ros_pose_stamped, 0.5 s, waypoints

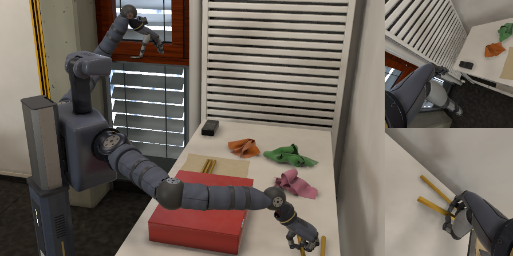R 410 -790 839, 0 0 -100, 70 -72 0, 2, tips 18 33 106, 19 57 108, 7 45 63, -10 43 56, -22 42 51. L 543 280 1271, 0 0 -100, -100 0 0, 96, tips 15 12 123, 21 -106 124, 4 -106 125, -13 -107 122, -28 -104 102. Base. Camera -597 -1512 1747, 57 73 -38, 79 -61 0
right_pose: {position: {x: 0.4103, y: -0.7895, z: 0.8385}, orientation: {x: 0.927, y: 0.376, z: 0.000, w: 0.001}}
right_gripper: {position: 0.0023}
right_thumb: {thumb_x: 0.0178, thumb_y: 0.0333, thumb_z: 0.1062}
right_index: {index_x: 0.0191, index_y: 0.0567, index_z: 0.1082}
right_middle: {middle_x: 0.0065, middle_y: 0.0446, middle_z: 0.0631}
right_ring: {ring_x: -0.0101, ring_y: 0.0429, ring_z: 0.0559}
right_little: {little_x: -0.0220, little_y: 0.0420, little_z: 0.0509}
left_pose: {position: {x: 0.5426, y: 0.2799, z: 1.2707}, orientation: {x: 0.707, y: -0.707, z: -0.001, w: 0.002}}
left_gripper: {position: 0.0960}
left_thumb: {thumb_x: 0.0150, thumb_y: 0.0120, thumb_z: 0.1231}
left_index: {index_x: 0.0211, index_y: -0.1057, index_z: 0.1242}
left_middle: {middle_x: 0.0040, middle_y: -0.1062, middle_z: 0.1253}
left_ring: {ring_x: -0.0126, ring_y: -0.1069, ring_z: 0.1215}
left_little: {little_x: -0.0282, little_y: -0.1044, little_z: 0.1022}
base: {forward: 0.0000, left: 0.0000, turn_left: 0.000}

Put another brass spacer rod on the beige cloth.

right_pose: {position: {x: 0.4441, y: -0.7375, z: 0.8973}, orientation: {x: 0.931, y: 0.364, z: 0.000, w: 0.002}}
right_gripper: {position: 0.0000}
right_thumb: {thumb_x: 0.0171, thumb_y: 0.0355, thumb_z: 0.1041}
right_index: {index_x: 0.0199, index_y: 0.0495, index_z: 0.1037}
right_middle: {middle_x: 0.0065, middle_y: 0.0441, middle_z: 0.0638}
right_ring: {ring_x: -0.0102, ring_y: 0.0431, ring_z: 0.0558}
right_little: {little_x: -0.0215, little_y: 0.0416, little_z: 0.0512}
left_pose: {position: {x: 0.5424, y: 0.2808, z: 1.2706}, orientation: {x: 0.707, y: -0.707, z: -0.001, w: 0.002}}
